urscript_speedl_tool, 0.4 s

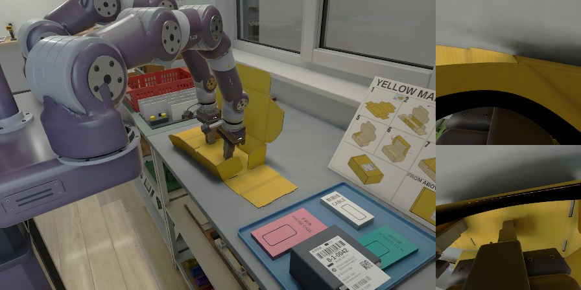R 1 527 896, -13 97 22, 51 26 -82, 0. L -61 528 1011, 0 100 0, 54 0 -84, 7. Base. Camera 1323, -3 48 88, 100 6 0

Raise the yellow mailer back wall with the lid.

speedl(in_tool([-0.005, 0.006, -0.137, 0.03, 0.00, 0.00]), a=5) # right
rq_move(255) # right
speedl(in_tool([0.001, -0.001, -0.001, 0.00, 0.00, 0.00]), a=5) # left
rq_move(255) # left
set_base([0.000, 0.000, 0.000])
